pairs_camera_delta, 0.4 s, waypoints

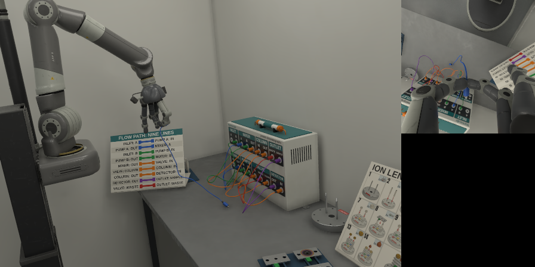R -158 -32 1534, 28 94 18, -60 3 80, 0, tips 0 -14 158, 30 95 176, 0 6 161, -30 95 176. Base. Camera 689, -11 -96 -25

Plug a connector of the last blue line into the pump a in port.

position x=-8 y=-34 z=-16 rotation rx=-0.8 ry=+5.1 rz=+1.3 thumb thumb_x=+0 thumb_y=+8 thumb_z=-5 index index_x=+0 index_y=+0 index_z=+0 middle middle_x=+0 middle_y=-13 middle_z=-8 ring ring_x=+0 ring_y=+0 ring_z=+0 | base forward=+0 left=+0 turn_left=+0.0
